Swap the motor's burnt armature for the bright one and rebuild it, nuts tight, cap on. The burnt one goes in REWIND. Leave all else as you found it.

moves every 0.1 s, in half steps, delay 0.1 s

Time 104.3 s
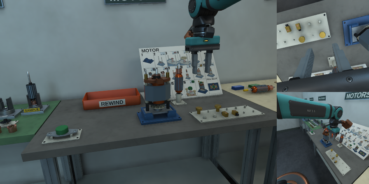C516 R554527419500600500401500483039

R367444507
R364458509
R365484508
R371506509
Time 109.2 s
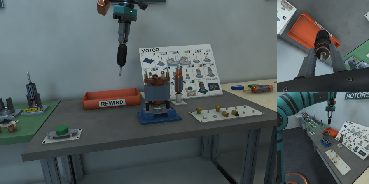C516 R481497448481598508459500409028

R417560559504454516500
R418564557502454516500
R419566556502454516500
R422566553502456516500
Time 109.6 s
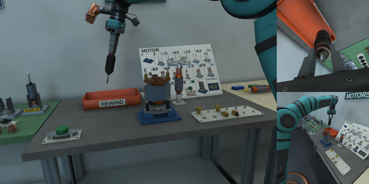C516 R468508458471596505484500401028

R427564550502458516500
R442552539499466513500
R458538528498474511500
R477520516
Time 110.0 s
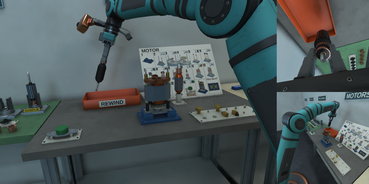C516 R455519466464593497508500400028

hold
R498494501501498502500
R502494499
hold
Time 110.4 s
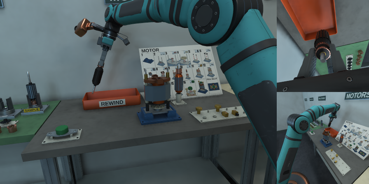C516 R452522468462592494514500401028

R502494499500500503500
hold
hold
hold
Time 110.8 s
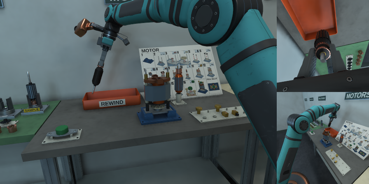C516 R452522468462592495515500401028

R502512499
R500532497
R500558497
R500570497498498501500
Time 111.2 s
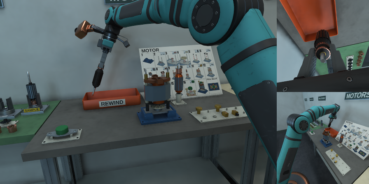C516 R452524468461592495515500401028

R503564498
R509548499500498500500
R531536502503500493500
R553532506504500485500
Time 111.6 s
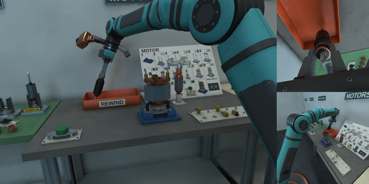C516 R452537468462592494516500401028

R573542509504500478500
R577556511502500472500
R574566511503500470500
R569572510505500469500
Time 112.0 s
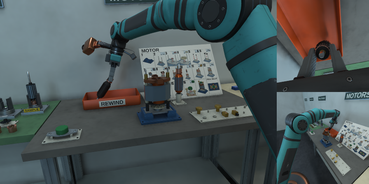C516 R463543470472596496515501401028

R562576507503500470500
R553580506503500470500
R542582504502500472500
R531576502503498473500
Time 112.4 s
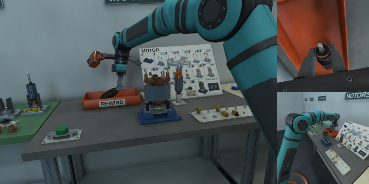C516 R472556471486599498515500401028

R520564500504500478500
R513546501503500483500
R509526499502500489500
R504514499
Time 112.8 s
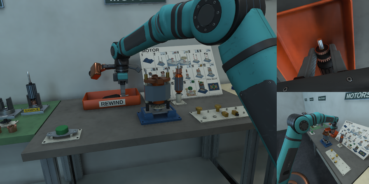C516 R476566472497600500515500401028

R502506499
hold
hold
hold
R500504497500500497512
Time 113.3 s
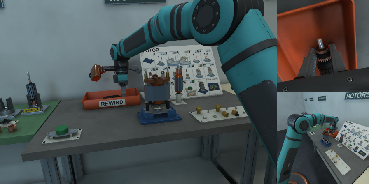C516 R476567472498600500515500401028

hold
hold
hold
hold
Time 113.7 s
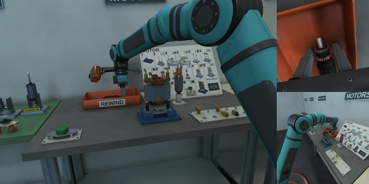C516 R476568472500600500515500401040

hold
R500480500
R500460500
R502426499500508500500
R506404498500516500500
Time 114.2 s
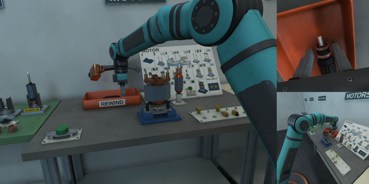C516 R476566472500600500515500401040

R515394497500530500500
R525396494500540500500
R540402491500548500500
R552410490500550500500
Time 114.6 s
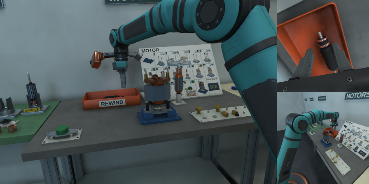C516 R478549471500600500499500400040

R565418488500550500500
R572426487500550500500
R578430486500550500500
R583438485500550500500
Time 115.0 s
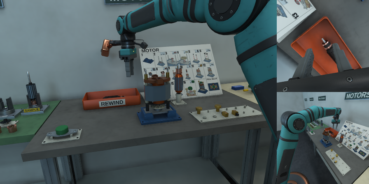C516 R488536470500600500471500404040

R586444483500550500500
R589450483500550500500
R593452482502552499500
R593456482502552499500
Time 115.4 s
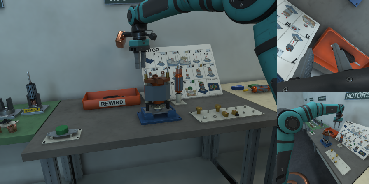C516 R500528468499600500448500415040

R595462481499550498500
R596468480499550498500
R599474480499550498500
R599478480500550500500
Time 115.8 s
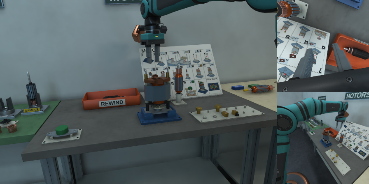C516 R517522465500600500423500436040

R600482482502550499500
R599492480502550499500
R598506482502550499500
R590518482500548500500
